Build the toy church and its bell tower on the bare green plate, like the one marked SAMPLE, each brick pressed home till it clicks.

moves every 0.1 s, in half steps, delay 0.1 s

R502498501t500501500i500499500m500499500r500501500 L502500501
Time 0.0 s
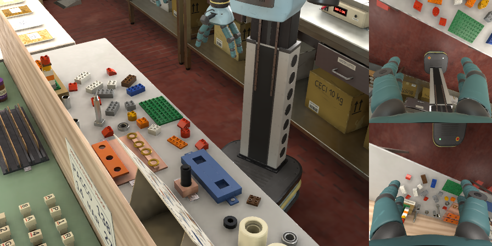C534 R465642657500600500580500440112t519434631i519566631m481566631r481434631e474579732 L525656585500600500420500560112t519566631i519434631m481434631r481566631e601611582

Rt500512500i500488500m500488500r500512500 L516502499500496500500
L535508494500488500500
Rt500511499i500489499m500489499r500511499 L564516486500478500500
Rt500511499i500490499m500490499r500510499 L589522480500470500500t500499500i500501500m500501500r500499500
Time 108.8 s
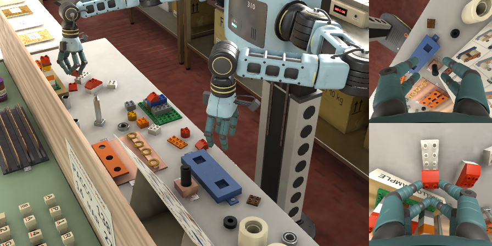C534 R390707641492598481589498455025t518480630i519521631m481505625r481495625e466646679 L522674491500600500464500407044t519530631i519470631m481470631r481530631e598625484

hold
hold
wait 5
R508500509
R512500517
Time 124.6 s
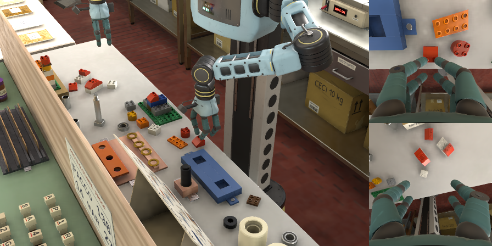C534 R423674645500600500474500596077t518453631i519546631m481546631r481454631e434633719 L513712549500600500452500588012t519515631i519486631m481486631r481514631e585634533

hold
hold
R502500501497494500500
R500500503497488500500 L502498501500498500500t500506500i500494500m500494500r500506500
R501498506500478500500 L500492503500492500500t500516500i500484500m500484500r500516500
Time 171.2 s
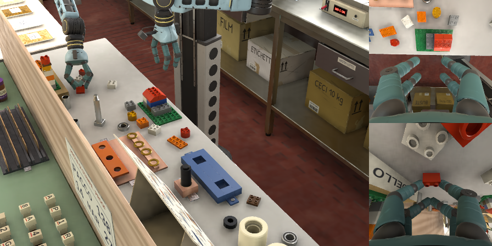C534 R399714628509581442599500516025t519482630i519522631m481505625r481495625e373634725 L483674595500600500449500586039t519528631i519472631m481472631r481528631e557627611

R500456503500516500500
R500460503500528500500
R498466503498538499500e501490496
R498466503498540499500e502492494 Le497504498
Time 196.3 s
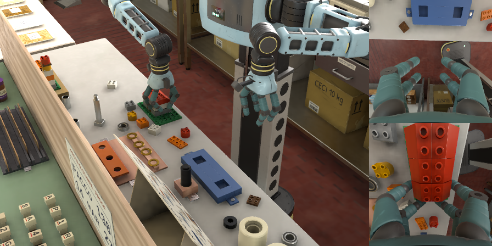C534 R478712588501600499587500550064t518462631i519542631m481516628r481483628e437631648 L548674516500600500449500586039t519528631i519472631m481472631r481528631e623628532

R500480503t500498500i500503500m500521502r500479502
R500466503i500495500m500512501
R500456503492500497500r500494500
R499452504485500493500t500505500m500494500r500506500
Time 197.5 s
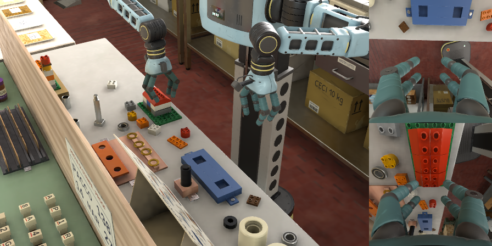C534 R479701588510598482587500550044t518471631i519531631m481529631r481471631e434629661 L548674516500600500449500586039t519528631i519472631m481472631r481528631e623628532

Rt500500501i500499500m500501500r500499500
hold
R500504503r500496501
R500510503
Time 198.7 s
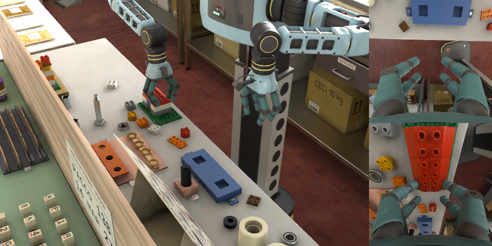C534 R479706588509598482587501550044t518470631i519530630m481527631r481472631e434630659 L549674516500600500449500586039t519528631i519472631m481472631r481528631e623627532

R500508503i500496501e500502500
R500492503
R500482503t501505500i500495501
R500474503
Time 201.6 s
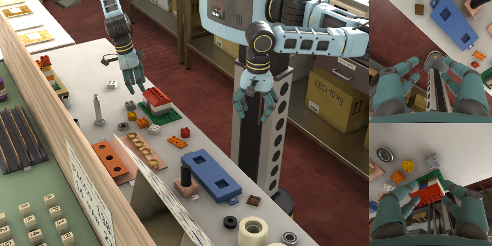C534 R455700601521598502486501599045t518470631i519530631m481530631r481470631e433629673 L545674518500600500404500528044t519530631i519470631m481470631r481530631e620628530

R489534511502456501500 L498500503500470500500
R494528508500470500500 L498500503499476502500
R499520504499482502500 L499498502499482502500
L500498503
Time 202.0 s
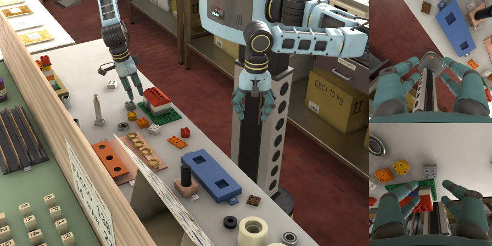C534 R452706603520598508462500593045t518470631i519530631m481530631r481470631e433631672 L545674518500600500401500512044t519530631i519470631m481470631r481530631e620628530

hold
hold
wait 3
R502500501 L499498504
hold
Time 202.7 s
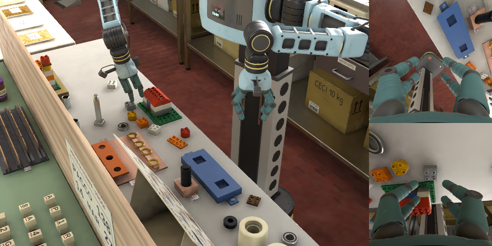C534 R452707603519598508459500591045t518470631i519530631m481530631r481470631e433631671 L545674518500600500400500508044t519530631i519470631m481470631r481530631e620628530

hold
L500500503
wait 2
R499512502
R499526502
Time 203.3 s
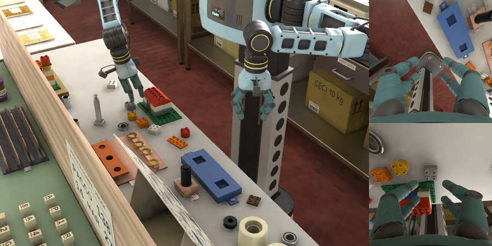C534 R452707603519598508459500591045t518470631i519530631m481530631r481470631e433632671 L544674518500600500400500508044t519530631i519470631m481470631r481530631e620628530

R500536503
R500536503
R500530503
R502522501500500500500t500506500i500495500m500495500r500506500
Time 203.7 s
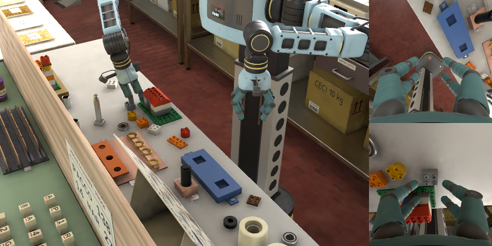C534 R452713603519598508459500591045t518470631i519530631m481530631r481470631e433634670 L544674518500600500400500508044t519530631i519470631m481470631r481530631e620628530

R502514501t500512500i500489500m500488500r500512500
Rt500512500i500489500r500512500
R500502503t500511500i500489500m500489500r500512500
Rt500499500i500501500m500496500r500505500
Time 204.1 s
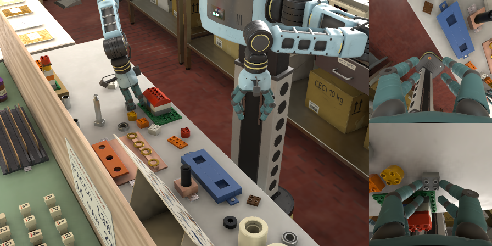C534 R452716602519598509459500591029t518479631i519523631m481521631r481479631e433635669 L544674518500600500400500508044t519530631i519470631m481470631r481530631e620628530

Rm500496500r500504500
R500500503t500509497i500489497m500493498r500508497
R500498503t500521492i500472489m500477489r500523488
R502490501t500529486i500459477m500466478r500534477
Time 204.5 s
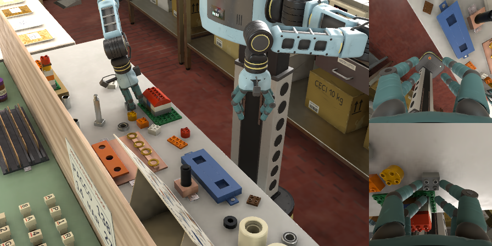C534 R452716603519598509459500591027t518480631i519523631m481513630r481489630e433635669 L544674518500600500400500508044t519530631i519470631m481470631r481530631e620628530

R502472501500502500500t500530484i500456473m500469478r500530478e499486502
R502454501500506500500t500529486m500473481r500526481e498476506
R504438498500520500500t500528486
R511428493500536500500i500456474
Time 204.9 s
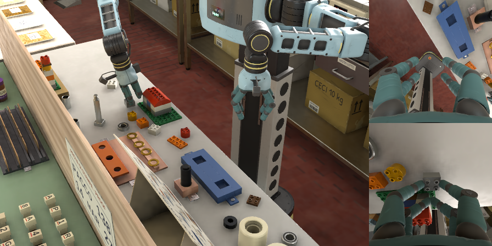C534 R452712603519598508461500592025t518482630i519523631m481506627r481496626e433633670 L544674518500600500400500508044t519530631i519470631m481470631r481530631e620628530

R526418482500552500500
R544416473501562498500
R565428459501568498500
R581448449501570498500
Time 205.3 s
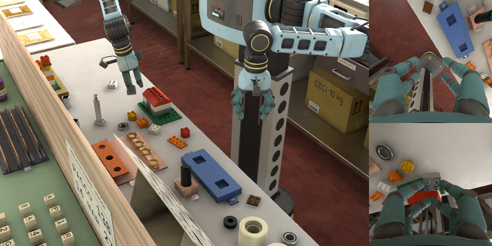C534 R458696598521598501494500600025t518482630i519523631m481506627r481496626e433627671 L544674519500600500400500508044t519530631i519470631m481470631r481530631e620628530

R591472442500570500500e505482441
R595488440498570499500e510486429
R594506441498570499500e513490424
R591520444498570499500
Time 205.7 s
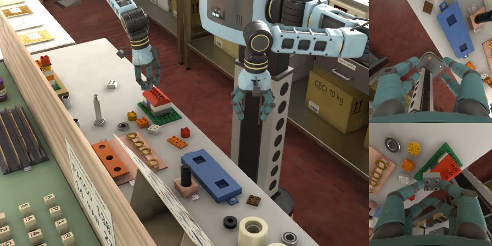C534 R474691587519598493538500593025t518482630i519523631m481506627r481496626e434624659 L544674518500600500400500508044t519530631i519470631m481470631r481530631e620628530

R579544450498570499500
R567562456498568499500
R543574470498562499500i500456473
R524574483498552499500
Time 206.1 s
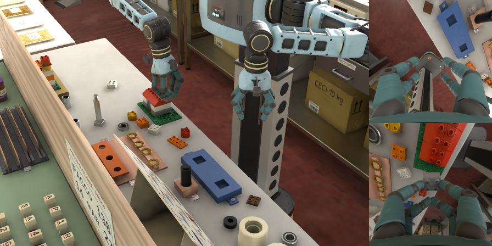C534 R487697579515598486570500572025t518482630i519523631m481506627r481496626e437625648 L544674518500600500400500508044t519530631i519470631m481470631r481530631e620628530

R506560495497538500500
R500544500497524500500
R499524504
R500510503
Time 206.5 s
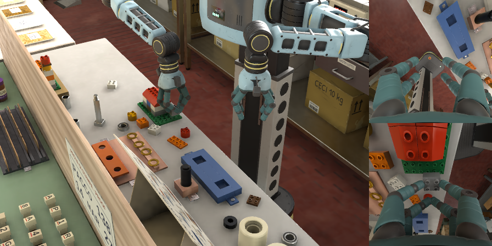C534 R490709576511598482586500551025t518482630i519523631m481506627r481496626e439631643 L544674518500600500400500508044t519530631i519470631m481470631r481530631e620628530

R500502503500502500500
hold
hold
hold
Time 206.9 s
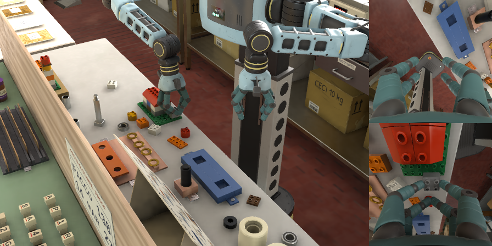C534 R490710576510598482587500549025t518482630i519523631m481506627r481496626e439631643 L544674518500600500400500508044t519530631i519470631m481470631r481530631e620628530

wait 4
R494506511502498497500
R489510517504498495500
R488512519
R491512515
R495510509
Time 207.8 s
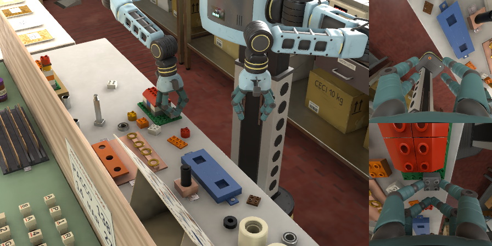C534 R488712578512598484587497550025t518482630i519523631m481506627r481496626e438633646 L544674518500600500400500508044t519530631i519470631m481470631r481530631e620628530

R498506506
R499504502t500527487i500456472
R499506502
R500508503
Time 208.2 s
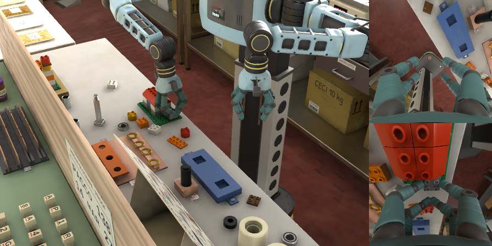C534 R488713579512598484587497550025t518482630i519523631m481506627r481496626e438633646 L544674518500600500400500508044t519530631i519470631m481470631r481530631e620628530

R499512504
R500516503
R500522503
R500520503
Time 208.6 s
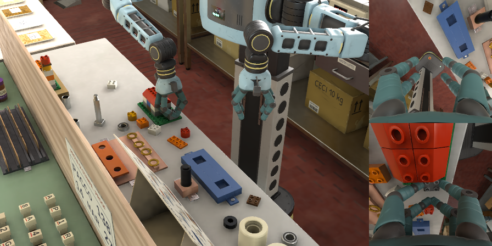C534 R487714579512598484587497550025t518482630i519522631m481506627r481496626e438634646 L545674518500600500400500508044t519530631i519470631m481470631r481530631e620628530

R499518504500500500500t501529485i500457474
hold
hold
R499510504t500515495i500475491m500485492r500514492
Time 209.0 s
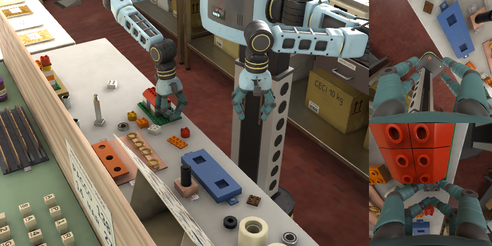C534 R487715579512598484587498550024t519482630i519523631m481506627r481496626e438634645 L545674518500600500400500508044t519530631i519470631m481470631r481530631e619628530

R499504504t500499500i500499500m500501500r500501500e500498500
R500500503t500497500i500502500m500502500r500498500e500496500
R500498503t500496500i500503500m500504500r500496500e499494502
R502494504t500491501i500507500m500513502r500486502
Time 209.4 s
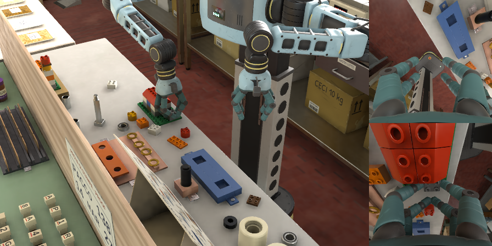C534 R487715579512598485587497550030t518480630i519526631m481508627r481494627e438633645 L544674518500600500400500508044t519530631i519470631m481470631r481530631e620628530

R502490504t500497501i500502500m500509502r500489503
R502472504t500493501i500506500m500516503r500483503
R498452503500502500500i500502500m500513502r500486502
R491426508502508501500i500501500r500489502
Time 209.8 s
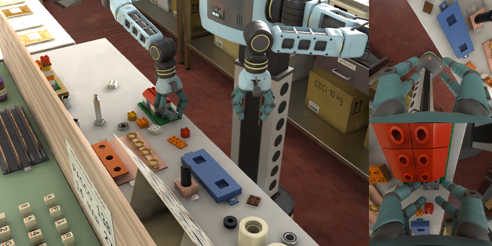C534 R488713579512598484587497550040t518474631i519529631m481519629r481482629e438632646 L544674518500600500400500508044t519530631i519470631m481470631r481530631e620628530

R480412520505514504500m500506501r500493501
R459416539508518503500
R440432557508520503500
R425456571506520502500
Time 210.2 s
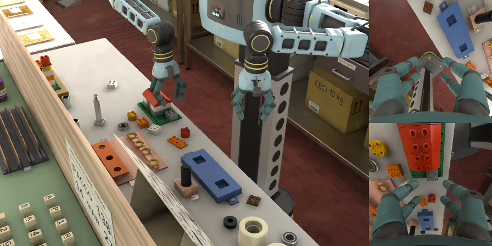C534 R482697583509599486591498542045t518470631i519531631m481529631r481471631e435624655 L545674518500600500400500508044t519530631i519470631m481470631r481530631e620628530

R416476579506520502500m500501500e485484600
R413492582508520503500
R415498583508522503500
R415500583508522503500
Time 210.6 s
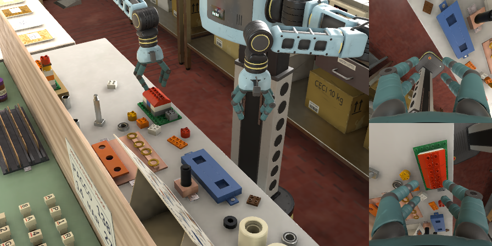C534 R469693595506599487595498531045t518470631i519531631m481530631r481470631e433622669 L544674518500600500400500508044t519530631i519470631m481470631r481530631e620628530

R414502585508520503500
R412502584508520503500
R412502584510520503500
R412504584510520503500
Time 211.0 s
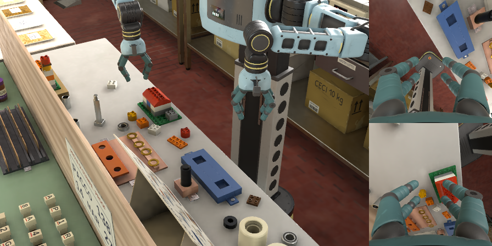C534 R451693611503600491599499517045t518470631i519531631m481530631r481470631e436624692 L544674518500600500400500508044t519530631i519470631m481470631r481530631e620628530

R412508584509520502500
R415520583508520503500
R420532580509520502500
R435550564509518502500
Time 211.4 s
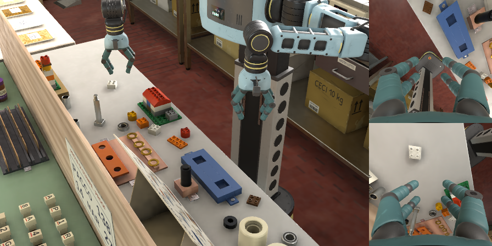C534 R435695626501600495600499504045t518470631i519531631m481530631r481470631e441628705 L544674518500600500400500508044t519530631i519470631m481470631r481530631e620628530

R452562546508516503500
R473560525506512502500
R489548511503508502500
R498528506
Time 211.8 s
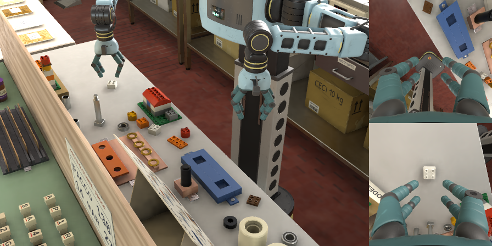C534 R427704633501600499600499496045t518470631i519531631m481530631r481470631e441629706 L544674519500600500400500508044t519530631i519470631m481470631r481530631e620628530

hold
hold
hold
R502500501500502500500
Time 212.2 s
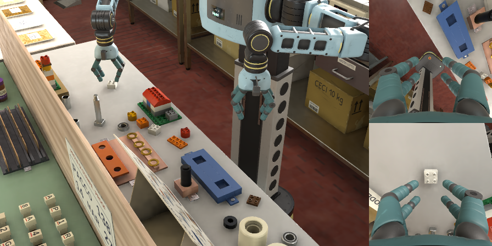C534 R427708634500600500600500494045t518470631i519531631m481530631r481470631e441630706 L544674519500600500400500508044t519530631i519470631m481470631r481530631e620628530

hold
hold
R503512500e493494492
R504524501
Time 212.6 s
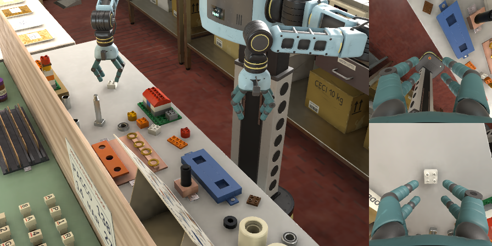C534 R427708634500600500600500493045t518470631i519531631m481530631r481470631e441630705 L544674518500600500400500508044t519530631i519470631m481470631r481530631e620628530

R503534502
R503536502500502500500
R502530501
R502522501t500506500i500494500m500494500r500506500
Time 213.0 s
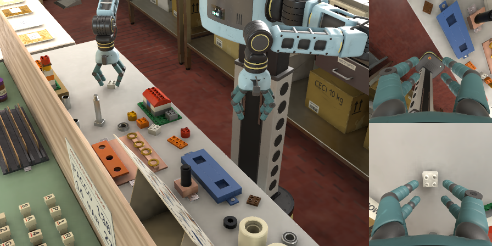C534 R427714634500600500600500493045t518470631i519531631m481530631r481470631e440630704 L544674518500600500400500508044t519530631i519470631m481470631r481530631e620627530

R502512501t500512500i500488500m500488500r500512500
R502506501t500512500i500488500m500488500r500512500
Rt500508500i500488500m500488500r500511500
Rt500500499i500501500m500494500r500505500
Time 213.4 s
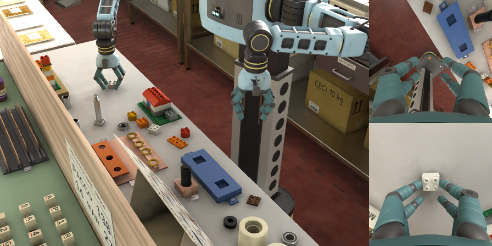C534 R427717634500600500600500492028t518479632i519523631m481521631r481479631e440631703 L544674519500600500400500508044t519530631i519470631m481470631r481530631e620627530

Rt500503499i500497499m500498500
Rt500514495i500481493m500485493r500514494
R502496501t500524490i500465483m500471483r500529484
R502490501t500531484i500455473m500464474r500536475
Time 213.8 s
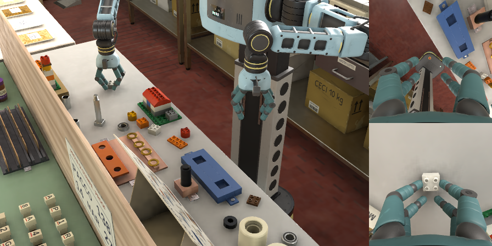C534 R427717634500600500600500492026t518480631i519523632m481509628r481491628e440631703 L544674518500600500400500508044t519530631i519470631m481470631r481530631e620627530

R502470501500498500500m500473480r500527480
R504448501i500455472m500474481
R511422496500492500500t500528486
R521406483500486500500i500456473
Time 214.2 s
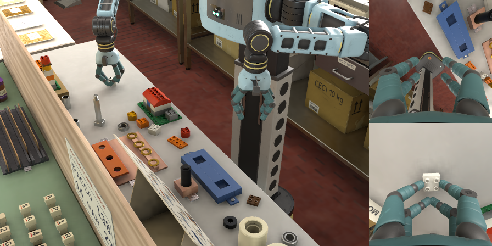C534 R427710634500600500600500493025t518482630i519523631m481504626r481495627e441629705 L544674518500600500400500508044t519530631i519470631m481470631r481530631e620627530

R541410464500480500500
R561424444500480500500e482476458
R579450427502480501500i500455472e470472431
R585470420503480500500e466474413
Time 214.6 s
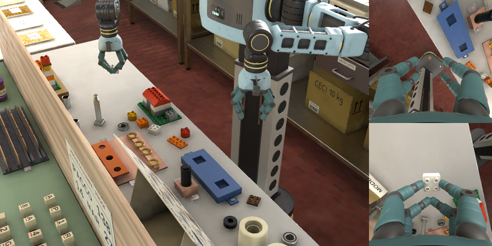C534 R434697628500600499600500503025t518482630i519523631m481504626r481495627e440627703 L544674519500600500400500508044t519530631i519470631m481470631r481530631e620627530

R591486416501480498500e469476400
R592496417500480497500e475480392
R592500417498480499500e482480390
R592500417498480499500
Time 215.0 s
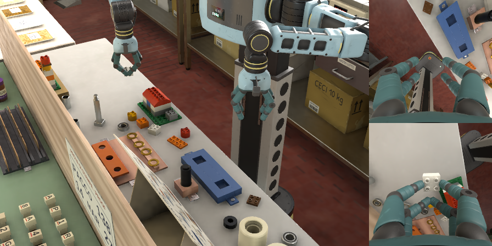C534 R451693611499600501598500517025t518482630i519523631m481504626r481495627e433621681 L544674518500600500400500508044t519530631i519470631m481470631r481530631e620628530

R594500416498480499500
R594500416498480499500
R594502416498480499500
R592504417497480498500
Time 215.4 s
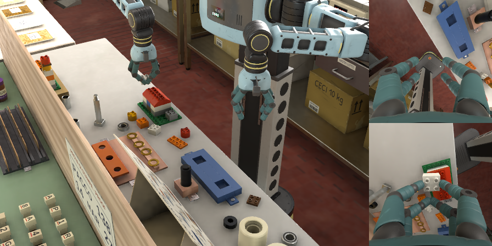C534 R468693596499600501595501530025t518482630i519522631m481504626r481495627e435620658 L544674518500600500400500508044t519530631i519470631m481470631r481530631e620628530

R591512419497478498500
R586524422498480499500
R573542435498482499500e544520408
R557556450498484499500 Le497496500
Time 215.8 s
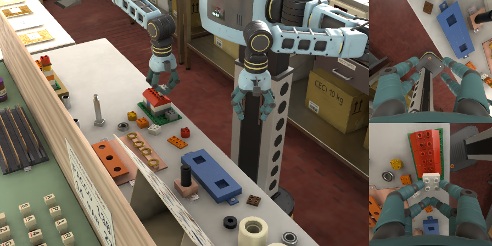C534 R482695583499600501591500541025t518482630i519522631m481504626r481495627e440622643 L544674518500600500400500508044t519530631i519470631m481470631r481530631e620628530

R535558471496486499500
R516550489
R504532501
R500514503498498499500
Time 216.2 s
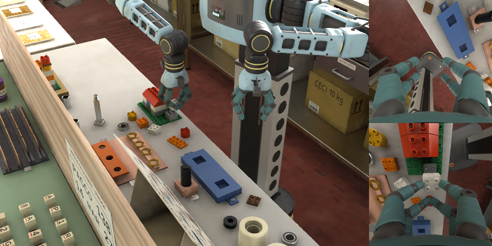C534 R490705576499600501588500548025t518482630i519522631m481504626r481495627e445625633 L545674518500600500400500508044t519530631i519470631m481470631r481530631e620627530

hold
hold
hold
hold
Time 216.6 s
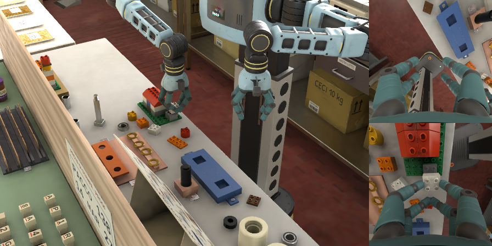C534 R490706576500600500587500549025t518482630i519522631m481504626r481495627e445627633 L544674518500600500400500508044t519530631i519470631m481470631r481530631e620627530

hold
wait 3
R493504509501502498500
R488510516504502498500
R486514517
